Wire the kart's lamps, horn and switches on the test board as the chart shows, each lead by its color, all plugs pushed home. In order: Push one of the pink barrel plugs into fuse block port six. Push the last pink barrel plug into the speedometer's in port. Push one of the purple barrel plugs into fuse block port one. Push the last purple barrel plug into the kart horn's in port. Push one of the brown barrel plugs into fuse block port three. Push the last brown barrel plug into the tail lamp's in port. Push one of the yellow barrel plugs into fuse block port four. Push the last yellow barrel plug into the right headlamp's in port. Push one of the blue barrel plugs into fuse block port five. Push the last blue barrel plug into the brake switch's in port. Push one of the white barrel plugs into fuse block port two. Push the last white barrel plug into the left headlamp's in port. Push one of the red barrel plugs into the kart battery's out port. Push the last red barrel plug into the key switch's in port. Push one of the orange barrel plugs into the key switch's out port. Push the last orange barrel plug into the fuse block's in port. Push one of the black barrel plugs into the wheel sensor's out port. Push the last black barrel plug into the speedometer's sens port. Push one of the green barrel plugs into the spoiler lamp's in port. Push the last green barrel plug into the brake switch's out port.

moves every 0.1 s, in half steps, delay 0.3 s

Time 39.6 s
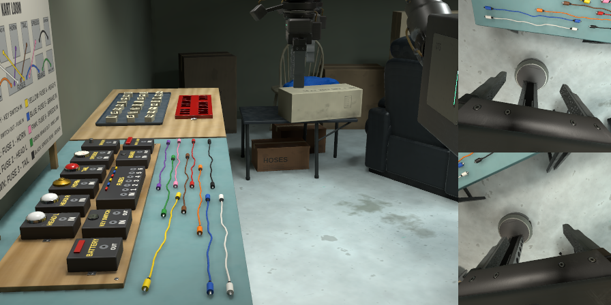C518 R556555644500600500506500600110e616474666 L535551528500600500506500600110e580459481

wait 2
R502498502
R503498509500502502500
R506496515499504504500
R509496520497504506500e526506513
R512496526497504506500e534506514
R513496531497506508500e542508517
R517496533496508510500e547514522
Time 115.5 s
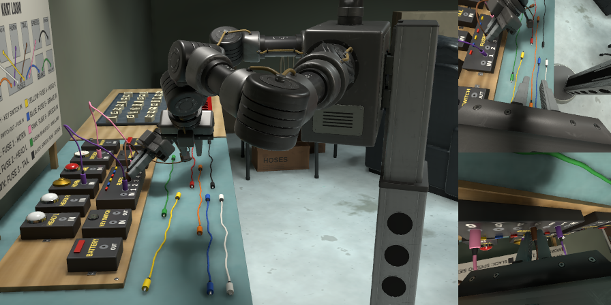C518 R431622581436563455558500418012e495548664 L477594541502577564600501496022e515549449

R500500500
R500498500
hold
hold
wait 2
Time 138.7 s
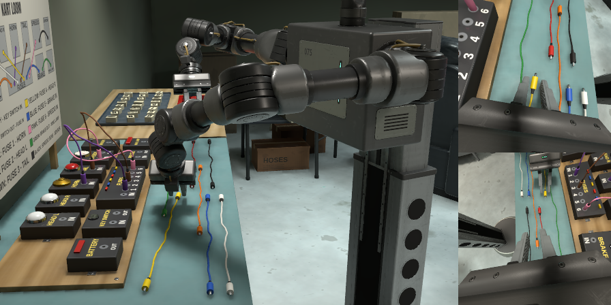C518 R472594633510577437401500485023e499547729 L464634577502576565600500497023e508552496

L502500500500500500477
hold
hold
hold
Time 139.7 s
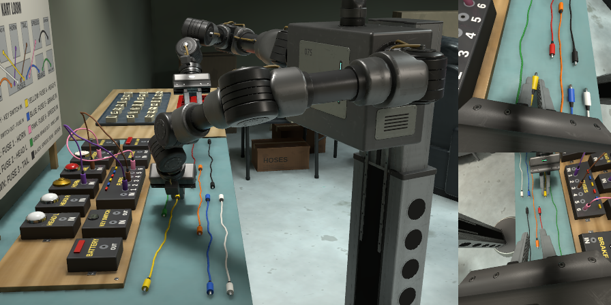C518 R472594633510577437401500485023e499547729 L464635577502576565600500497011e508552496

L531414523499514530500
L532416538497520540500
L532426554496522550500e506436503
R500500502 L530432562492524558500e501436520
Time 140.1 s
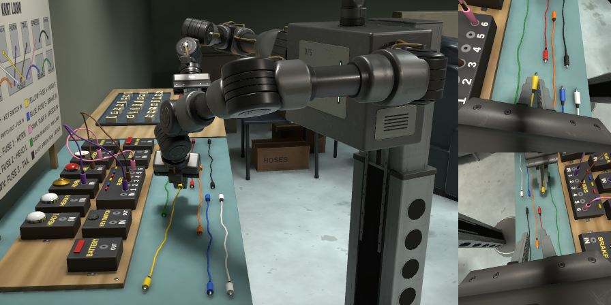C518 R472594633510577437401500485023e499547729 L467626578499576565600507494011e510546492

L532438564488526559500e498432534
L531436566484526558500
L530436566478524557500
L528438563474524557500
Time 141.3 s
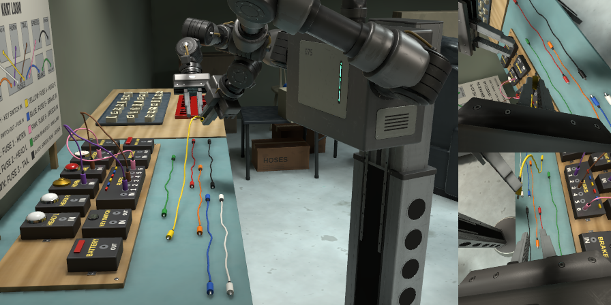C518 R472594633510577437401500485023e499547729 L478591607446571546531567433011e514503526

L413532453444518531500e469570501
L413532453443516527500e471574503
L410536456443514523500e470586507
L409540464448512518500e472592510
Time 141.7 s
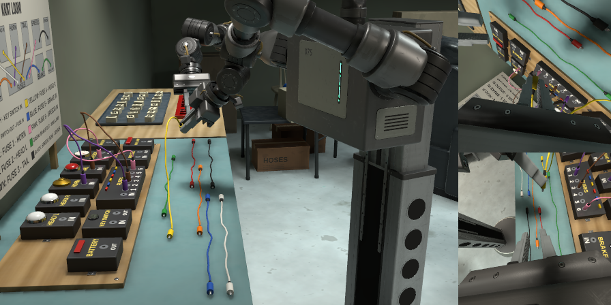C518 R472594633510577437401500485023e499547729 L462596599433568530506545411011e510512528

L411548477460510511500e474602510
L417554488472506508500e480602511
L434558497483504505500e485604506
L453556500e490590500
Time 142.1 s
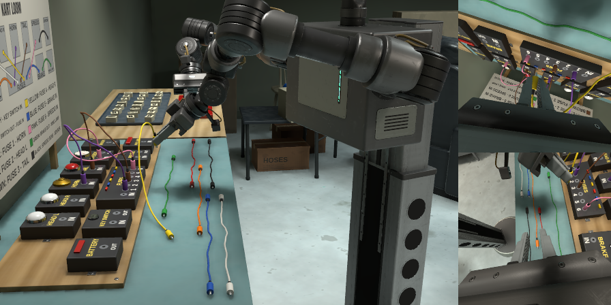C518 R472594633510577437401500485023e499547729 L444603591426566513492511401011e505529529

L473546502498500502500e494572497
L484534499e499550496
L494520499
hold
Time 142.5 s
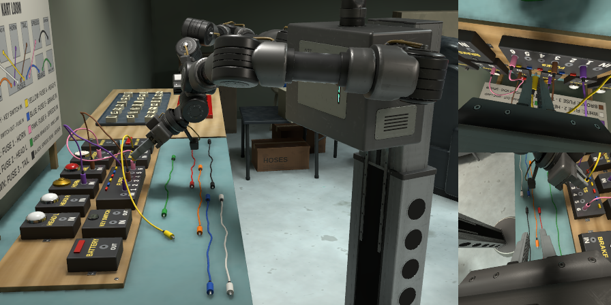C518 R472594633510577437401500485023e499547729 L432614591424565507490499401011e503546530

L500502500
hold
hold
hold
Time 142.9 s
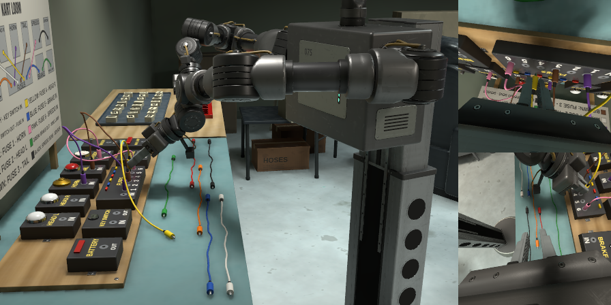C518 R472594633510577437401500485023e499547729 L431617591424565507490499401011e503549530

hold
L501504492500498498500
L500506488
L500510488
L501510494e500518490
L502514498e502530490
L500516500e503530494
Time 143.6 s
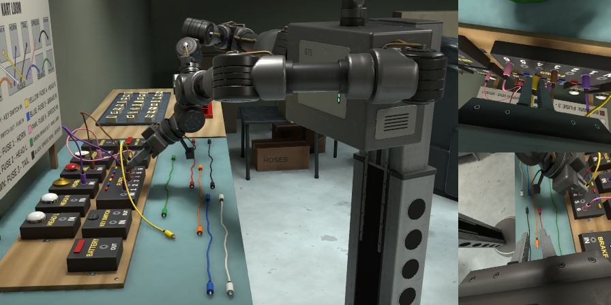C518 R472594633510577437401500485023e499547729 L431618590425565507491500400011e503550529

L500518500
L500522500
L500528500
L500532500
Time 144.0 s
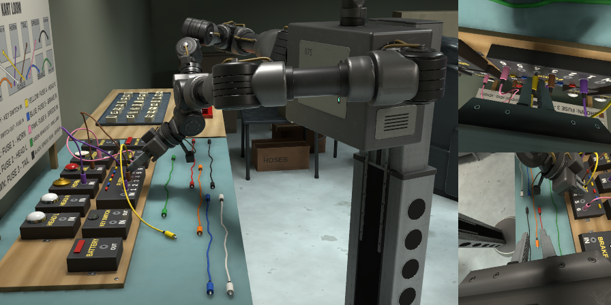C518 R472594633510577437401500485023e499547729 L431621589424565506491499400011e503554528

L500530500501500496500
hold
hold
L500510500
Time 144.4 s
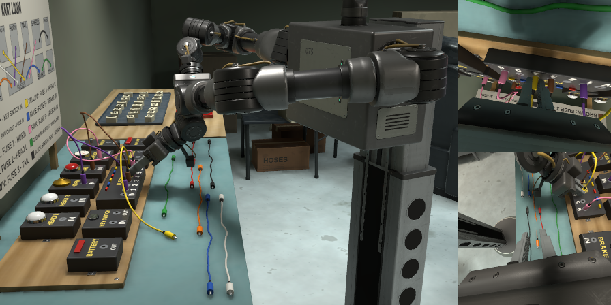C518 R473594633510577437401500485023e499547729 L431623589423563507491500400011e503556527

L500500500
L500498500
hold
hold
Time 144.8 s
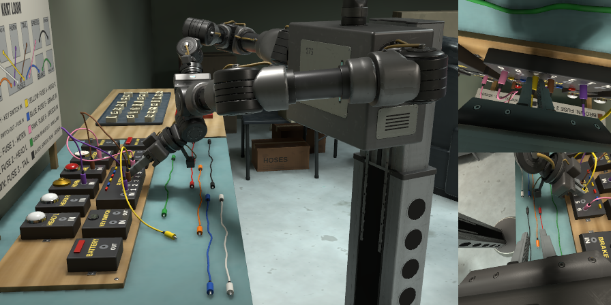C518 R472594633510577437401500485023e499547729 L431623589423564507491500400011e503556527

hold
hold
L502498500500500500510
L502498500500500500507
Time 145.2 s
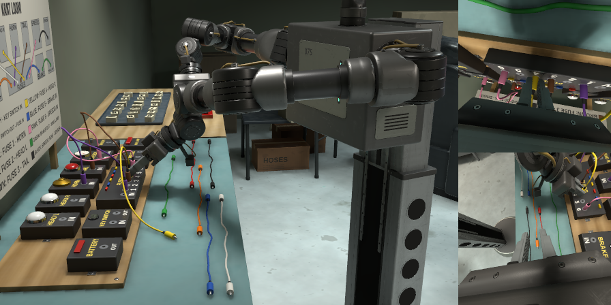C518 R472594633510577437401500485023e499547729 L431623589424565507491500400011e503555528

hold
hold
L502498498
L509492497
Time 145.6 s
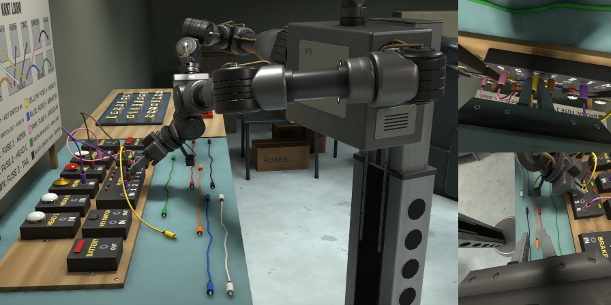C518 R472594633510577437401500485023e499547729 L431623589425565507491500400018e503555528

L523480498
L541466497502500500500
L558452495506498499504
L568442491513494496500
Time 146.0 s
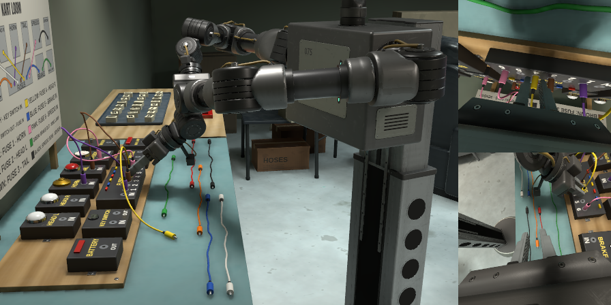C518 R472594633510577437401500485023e499547729 L432622589424565507491500400018e503554527

R499500492500498500500 L572442480523490494500
R497502479 L571452465536484492500
R493506456500494500500 L562464445544480489500e512486407
R488512427500490500500 L554476430551476484500e522484390
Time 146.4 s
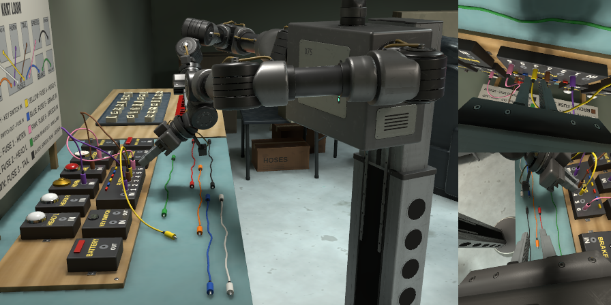C518 R472594633510577437401500485023e498547729 L443612588425566509493506400022e503551520

R484516402500484500500 L551484423554474481500e532498380
R482518388500482500500 L552488421557472477500e542520373
R480516379500482500500 L550488419557472475500e556528373
R480518379500482500500 L552488420555472473500
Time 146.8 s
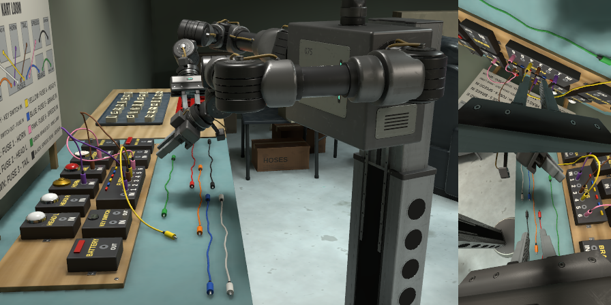C518 R471596623513577437402500479023e486544721 L455605577428567519508535407022e507549500

R480518379500482500500e408486385 L552486421552472470500
R480518379498482502500e421486381 L552486421550472468500
R480518379498484502500 L552488421551470464500
R479518381500484500500 L552490420549470464500
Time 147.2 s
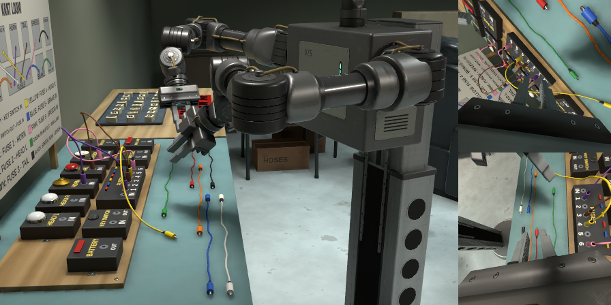C518 R467599603520577440405501469023e470541706 L463603564434569530529560425022e515553482

R480518379500482500500 L552488420545470461500
R480518379500482500500 L552488420543470459500
R479520381498482502500 L554488422541470458500
R479518383498482502500 L554488422540468456500
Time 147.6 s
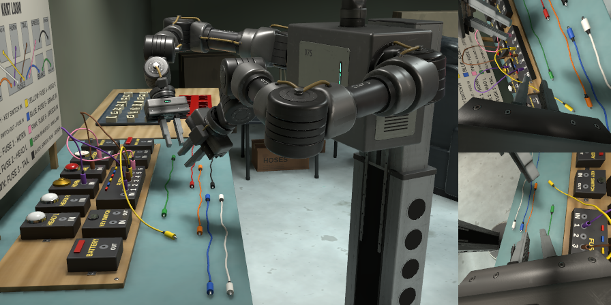C518 R462603577529577443410501456023e453539675 L474600547444571542558570459022e534557458

R480522387500484502500e490504365 L554488420536468453500
R481528393500486500500e497504372 L552488420532468453500
R483538408500488500500 L552488420530468452500
R486550427500492500500 L552486420528466452500
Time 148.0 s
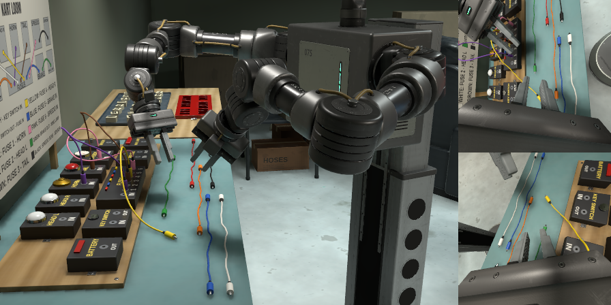C518 R458607554536576446416500445023e449541649 L484598532455573551582557491022e551557445

R489552447500496502500 L551488423524468451500
R491544466498498502500 L548488429520470453500
R495528481 L540490442517474460500
R497512491 L527492458511482471500
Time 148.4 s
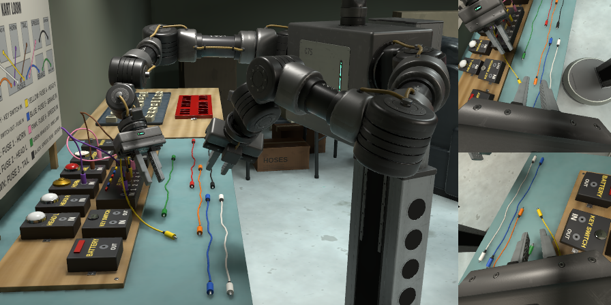C518 R455614537540577450421501439023e449545630 L494596516466575557594527519022e566555438

L516496476507490483500
L506498491
R500500502
hold
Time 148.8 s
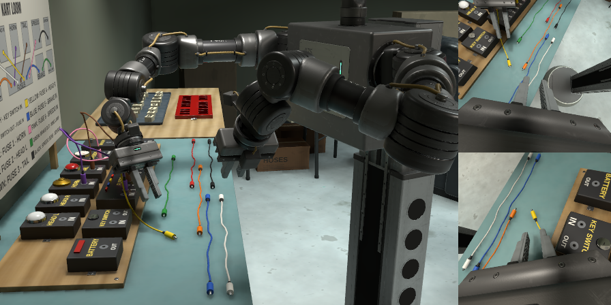C518 R454619534540576449421500438023e450547627 L501594505476576560593502535022e572553436

hold
hold
hold
R506506491502496500500
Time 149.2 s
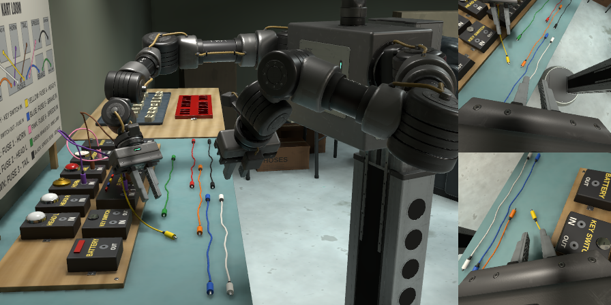C518 R454619534540576449421500438023e450547627 L501594504477576560593500536022e572553436

R515512480502492500500
R528522464500488500500
R536530453500484500500
R541536446500484500500
R539538448500484500500
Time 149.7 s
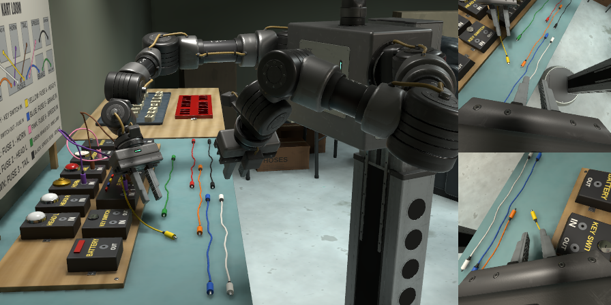C518 R455620532541577450423500437023e451547624 L501594505477576560593500536022e572553436

R531542463500488500500
R518542479
R508536491
R505530497
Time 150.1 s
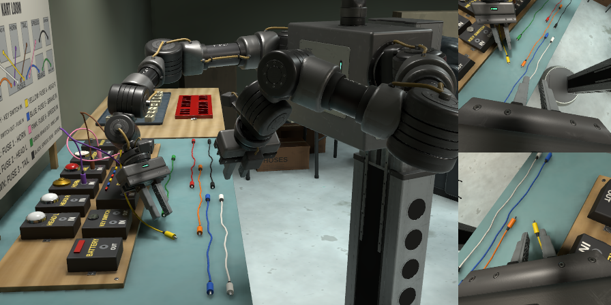C518 R462627523546577455430500429023e455551611 L501594504477576560593500536022e572553436

R502516498
hold
hold
R500500500500500500477
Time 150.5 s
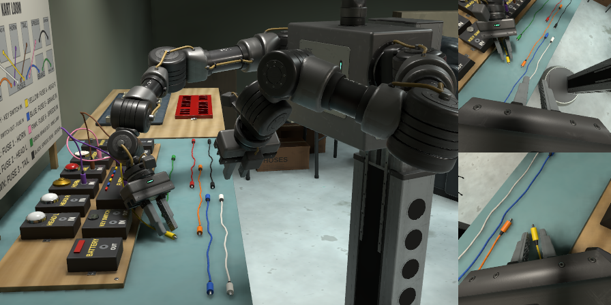C518 R465634520547577456432501427023e457556606 L501594505477576560593500536022e572553436

hold
hold
hold
hold
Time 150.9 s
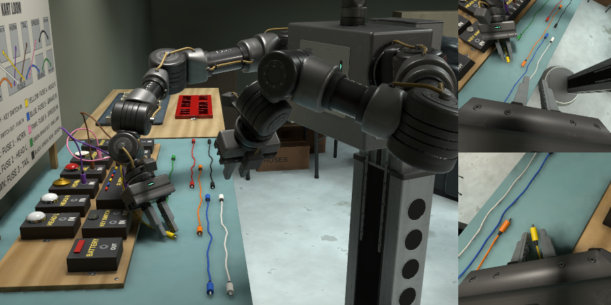C518 R465635519547577456432500427013e457557606 L501594504477576560593500536022e572553436

hold
R502486500497500504500
R506472499492502509500
R512444500485502516500
R514428500480504523500e473458562
R504420503474506534500e474450571 Le502490498
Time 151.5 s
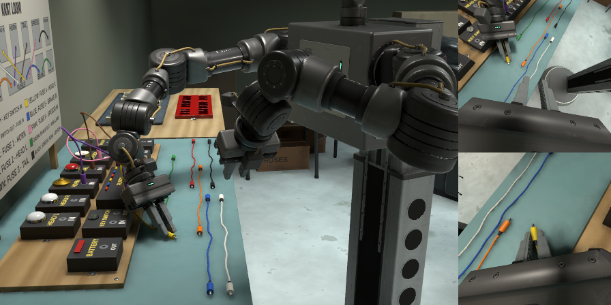C518 R465634519546577456432499427012e456555608 L501594504477576560593500536022e572553436

R491430505472506544500e477454567
R474444508473508552500e484460558
R462456512478508557500e491460543
R455464515486510560500
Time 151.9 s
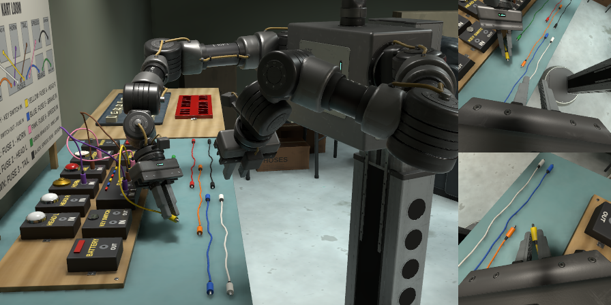C518 R467621519530577444432476431012e451547620 L501594504477576560593500536022e572552436

R455464517495510564500
R455462517506512564500
R456462519513512565500
R458466521522512561500
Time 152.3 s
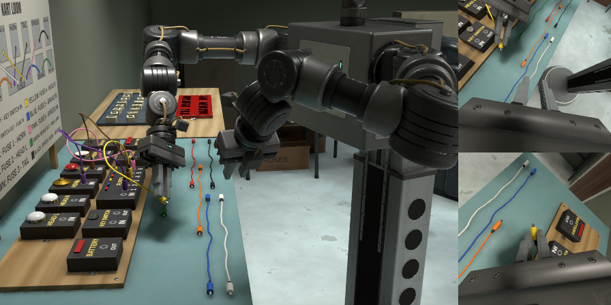C518 R460612522497574433444444439012e451539626 L501594505477576560593500536022e572551436

R458466523529512558500e546420417
R457464525536512553500
R457464527542514550500
R459462528550516543500
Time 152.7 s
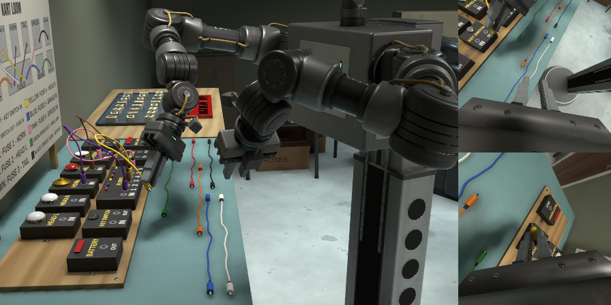C518 R451605526462572442466431436012e456526616 L501594505477576560593500536022e572552436

R461462528555516538500e583452394
R462462530560518530500e594450398
R462464532561518524500e592464408
R458474533558516516500e571492427
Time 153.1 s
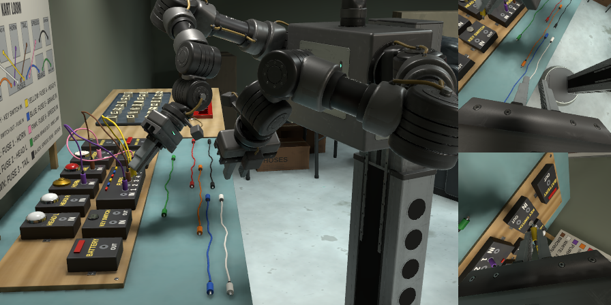C518 R443598531436569466480443420012e468514598 L501594504477576560593500536022e572551436

R450490534551514509500
R434516533540512503500
R419540533530510501500
R407556535522506500500
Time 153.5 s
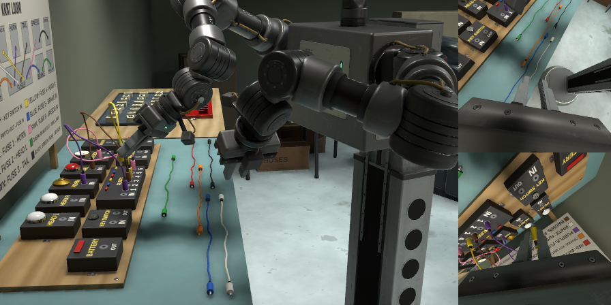C518 R436592537425566500478475406012e482511583 L502594504476576560593500536022e572552436

R405562533516504499500e468578495
R414564530512504500500e461590506
R425566526510502500500e465594504
R444564521e472582508
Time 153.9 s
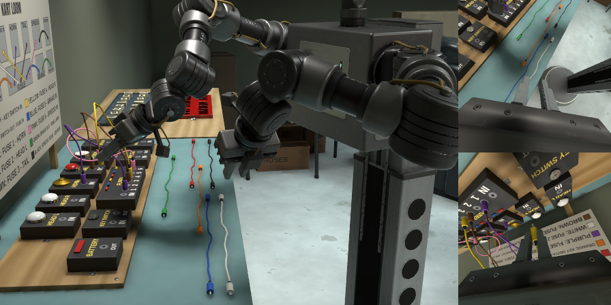C518 R420600543425564517472494404012e479523580 L501594504477576560593500536022e572552436

R459556513502500500500e481566507
R479542507e487548506
R489526504e491530503
R495516503500500500500e496520501
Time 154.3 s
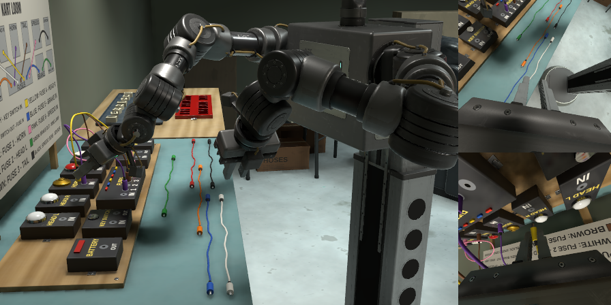C518 R407612548426564523471500404012e473539582 L501594504476576560593500536022e572552436

hold
hold
hold
hold
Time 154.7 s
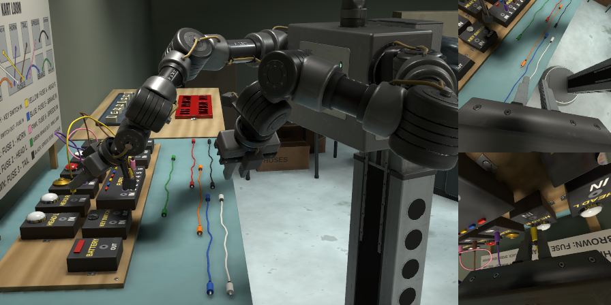C518 R404617549426564523471500404012e472543582 L501594504477576560593500536022e572552436

hold
hold
R500506498
R501514494498498498500
R503520494
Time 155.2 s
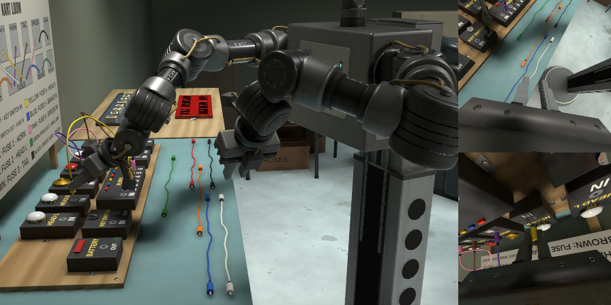C518 R404617549426564523470500404012e472543582 L501594504477576560593500536022e572552436

R500520498
R500520502e495522505
R500524500e493526503
R500530500
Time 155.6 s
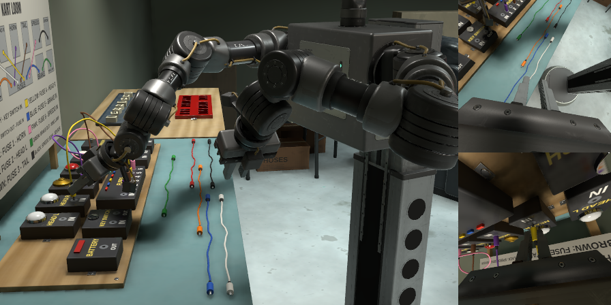C518 R404620548427564522471500404012e473545582 L501594504477576560593500536022e572552436

R500534500
hold
R500524500
hold
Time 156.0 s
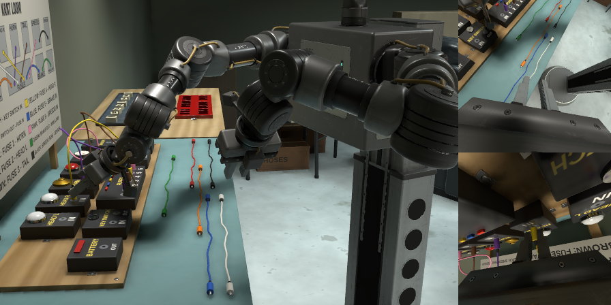C518 R405622548425563522471500404012e472549582 L502594505476576560593500536022e572551436

hold
R500512500
R500500500
R500498500
hold
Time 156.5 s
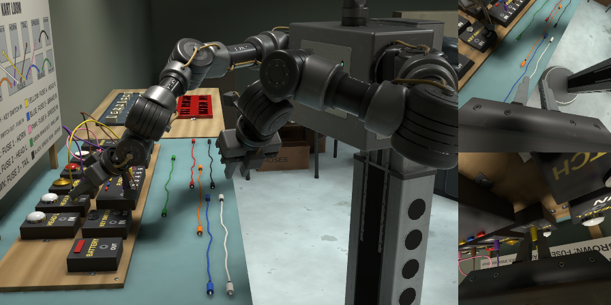C518 R405622548425562522471500404012e472549582 L502594505476576560593500536022e572552436

hold
hold
hold
R500498500500500500510
